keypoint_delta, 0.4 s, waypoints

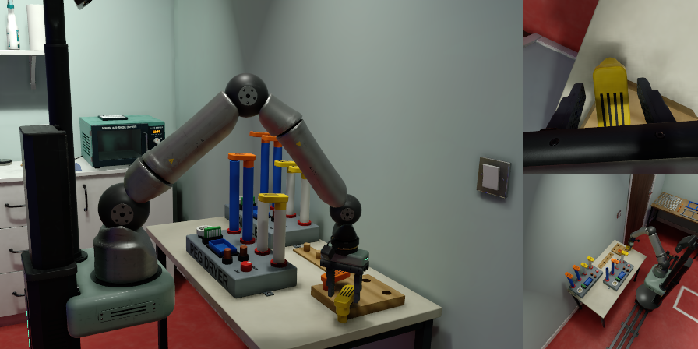R 218 587 1249, 4 100 3, -86 2 52, 57. Base. Camera 662, 0 22 98, 100 -2 0

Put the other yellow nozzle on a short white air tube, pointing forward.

R500515500500500501501500501 B500500500
